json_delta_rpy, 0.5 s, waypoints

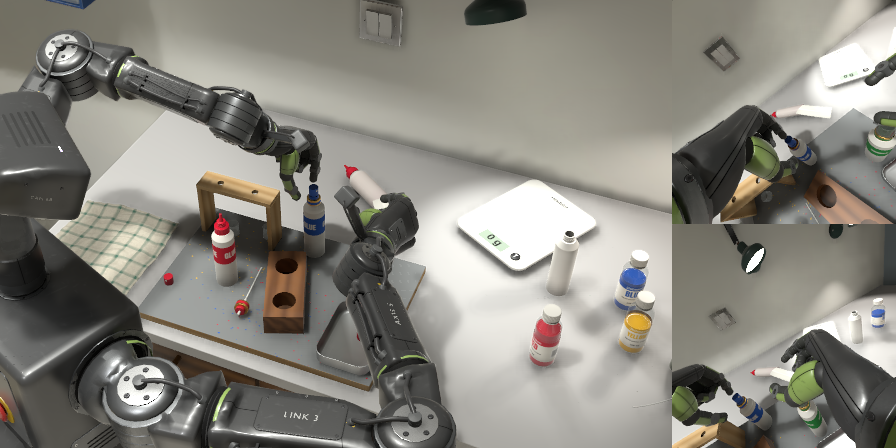R 546 -119 222, 35 82 -45, 94 -34 11, 23, tips 15 20 124, 15 74 126, 6 44 74, -10 40 66, -22 39 59. L 536 23 190, 7 -13 -99, -98 -19 -5, 21, tips 16 -22 124, 15 -72 125, 6 -44 74, -10 -40 66, -21 -39 60. Base. Camera -291 -846 1187, 53 51 -67, 69 -72 0

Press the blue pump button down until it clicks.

{"right": {"position": {"x": -0.2, "y": 0.5, "z": 0.1}, "rotation": {"roll": -0.2, "pitch": 0.0, "yaw": 0.0}, "grip": 0.25, "thumb": {"thumb_x": 0.1, "thumb_y": 0.0, "thumb_z": 0.0}, "index": {"index_x": -0.1, "index_y": -0.2, "index_z": 0.0}, "middle": {"middle_x": 0.0, "middle_y": 0.2, "middle_z": -0.7}, "ring": {"ring_x": 0.0, "ring_y": 0.0, "ring_z": 0.1}, "little": {"little_x": 0.2, "little_y": 0.1, "little_z": 0.0}}, "left": {"position": {"x": -2.9, "y": 0.8, "z": -22.3}, "rotation": {"roll": 0.7, "pitch": -0.2, "yaw": 0.0}, "grip": 0.21, "thumb": {"thumb_x": -0.1, "thumb_y": -0.1, "thumb_z": 0.0}, "index": {"index_x": -0.2, "index_y": 0.5, "index_z": -0.1}, "middle": {"middle_x": -0.1, "middle_y": -0.3, "middle_z": 0.4}, "ring": {"ring_x": 0.0, "ring_y": 0.0, "ring_z": -0.1}, "little": {"little_x": 0.2, "little_y": 0.0, "little_z": 0.1}}}
